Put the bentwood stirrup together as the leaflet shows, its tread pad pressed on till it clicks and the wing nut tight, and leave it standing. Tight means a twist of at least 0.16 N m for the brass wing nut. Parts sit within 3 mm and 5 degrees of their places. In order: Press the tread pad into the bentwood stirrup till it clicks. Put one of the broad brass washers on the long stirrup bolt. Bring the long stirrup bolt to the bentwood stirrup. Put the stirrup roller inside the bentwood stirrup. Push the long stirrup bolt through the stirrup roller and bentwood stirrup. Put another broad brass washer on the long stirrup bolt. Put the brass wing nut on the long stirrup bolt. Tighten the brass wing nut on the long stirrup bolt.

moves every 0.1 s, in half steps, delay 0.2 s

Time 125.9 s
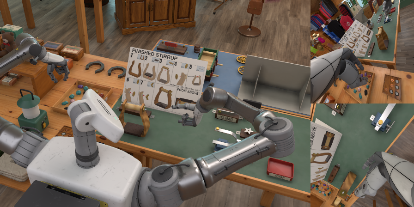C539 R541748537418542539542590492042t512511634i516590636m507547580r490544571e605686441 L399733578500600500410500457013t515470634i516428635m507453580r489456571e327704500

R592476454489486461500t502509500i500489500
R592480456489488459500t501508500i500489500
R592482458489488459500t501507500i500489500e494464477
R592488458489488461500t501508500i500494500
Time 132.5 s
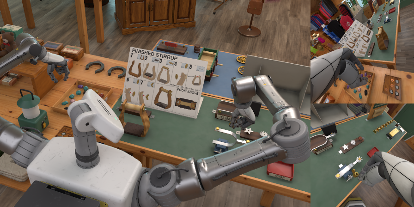C539 R588742518451586514587549502000t518547633i518560636m507549568r489547560e606674425 L399733578500600500410500457013t515470634i516428635m507453580r489456571e327704500

R415506533510502543500t504539476i510453467e504524524 L555502489498480496500t501490498i502510498m500500497r500500498
R415514533510504543500t504539476e504526526 L582504485497470494500t500499500i500501500m500499500r500501500
R415518533513504541500t504538477 L600504482497464494500t499503501m500500501r500500501
R413524533513504541500t504538477 L608506481495460494500r500500501
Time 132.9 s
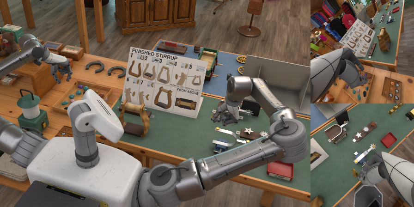C539 R569742526429567520570572505000t518547633i518560636m507549568r489547560e606678430 L407734577501600498414500449005t516465633i518434634m507453579r489456570e328705502

R413526533510504543500t504538477 L608506481495460492500
R413528533510504543500t504538477 L608506481495460492500
R413530533513504541500t504538477 L608504483497460492500
R411530533513504541500t504538477e501568538 L608504481497460492500
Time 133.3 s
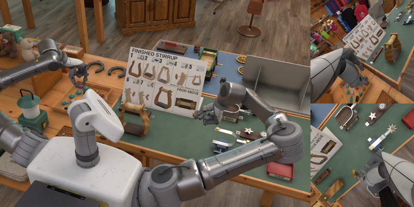C539 R550746533414543526547588510000t518547633i518560636m507549568r489547560e608688435 L429735573507600495432501427012t515470635i517430635m507453581r489457571e337711513

R409530533510504543500t504538477e499576540 L606506481497460494500
R407532534511504539500t503538477e492584547 L604510481495462494500
R403538536509504535500t503538477e488586553 L598516480497466494500
R401540534506504525500t503538477 L580528483498476496500
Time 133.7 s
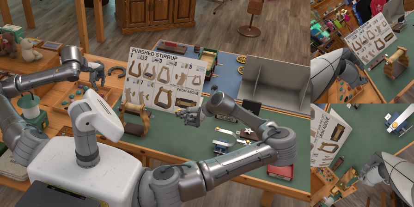C539 R532750540406516529521597516000t518547633i518560636m507549568r489547560e607701443 L451737570513599495455501410012t515470635i517430635m507453581r489457571e354718528

R403538532t503538477 L558540483498488496500
R418530525502502504500t503538477 L540548483498496498500
R438516519t503538477 L527544486
R467508507t503538477 L517528491
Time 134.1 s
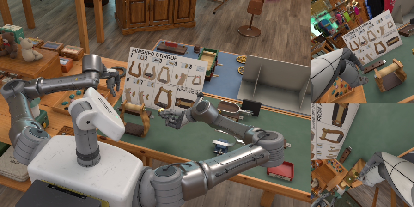C539 R513758548405501531508598519000t518547633i518560636m507549568r489547560e602712456 L467743566517598494469500405012t515470635i517430635m507453581r489457571e367725534

Rt503538477i510453466
Rt503538477
R500498498t503538477
Rt503538478
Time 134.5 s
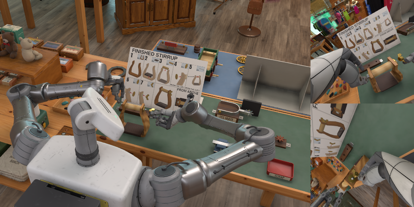C539 R507759550405501531507598519000t518547633i518560635m507549568r489547560e600713458 L470748565517598494469500405012t515470635i517430635m507453581r489457571e369728534

Rt503538478
Rt503538478
Rt503537478
Rt503537478 L498498498
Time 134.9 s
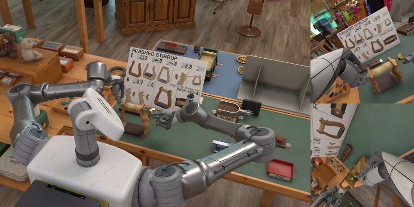C539 R507759550405501531507598519000t518547633i518560635m507549568r489547560e600713459 L470748565517598494469500405012t515470635i517430635m507453581r489457571e369728534

Rt503537478
Rt503537478
Rt503537478 L498498498
Rt503537478
Rt502537478
R496494498498500496500t502537478
R490490497497502486500t502537478
R484486497494502479500t502537478
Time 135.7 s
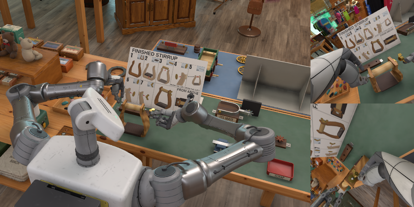C539 R507759550405502531508598519000t518547633i518560635m507549568r489547560e600712459 L470748565517598494469500405012t515470635i517430635m507453581r489457571e368728534

R482486498492502477500t502537478
R486488499494502481500t502537478
Rt502537478i510452465
Rt502537478
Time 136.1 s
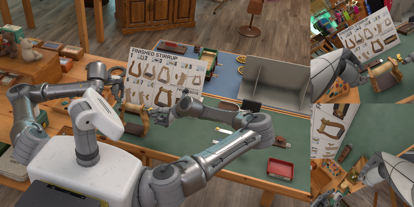C539 R504757550407516533522597515000t518547633i518560635m507549568r489547560e596697464 L469748565517598494469500405012t515470635i517430635m507453581r489457571e368727534

Rt502537478
Rt502537478
Rt502537478
Rt502537478
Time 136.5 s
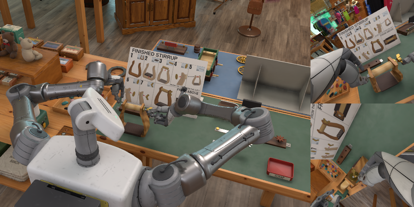C539 R504757550407517533523596514000t518547633i518560635m507549568r489547560e595696465 L470748565517598494469500405012t515470635i517430635m507453581r489457571e368728534

Rt502536479
Rt502536479
R498498498500500498500t502536479
R494498498t502536479
R492498497t502536479
R492500497t502536479
